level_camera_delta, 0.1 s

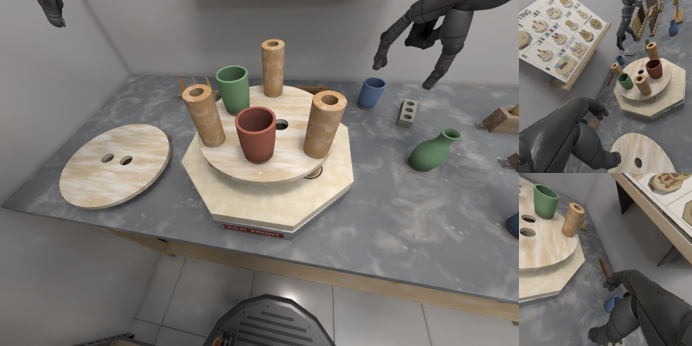R 249 190 340, -1 100 0, -57 0 82, 77, tips 15 1 124, 23 93 125, 7 92 125, -10 40 66, -21 39 60. L -283 58 254, 0 100 0, -77 0 -64, 68, tips 14 -5 124, 24 -88 126, 7 -89 126, -10 -40 66, -21 -39 59. Base. Camera 360, -5 83 56, 100 7 0

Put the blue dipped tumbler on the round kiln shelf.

R519527545500500500501t500500500i500500500m500500500r500500500l500500500 L500500500500500500501t500501500i500500500m500500500r500500500l500500500 B500500500
